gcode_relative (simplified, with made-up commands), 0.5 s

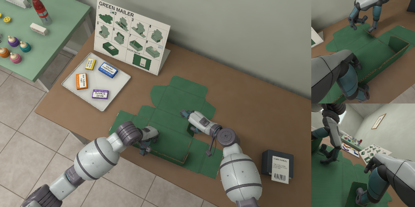R 786 -93 69, 19 39 -90, 40 81 43, 39, tips 25 16 142, 23 97 144, 8 54 93. L 606 38 22, -33 -14 -93, -93 22 29, 38, tips 22 -18 142, 23 -97 144, 9 -54 93. Base. Camera 340 -93 1260, 37 14 -92, 37 -93 0

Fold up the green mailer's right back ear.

T1 G91 G1 X2.1 Y21.1 Z-35.5 A-7.2 B3.5 C-0.4 S38.5
T1 M100 (thumb) -1.8 1.8 -0.3
T2 G91 G1 X-0.1 Y0.3 Z0.3 A0.0 B0.0 C0.0 S43.0
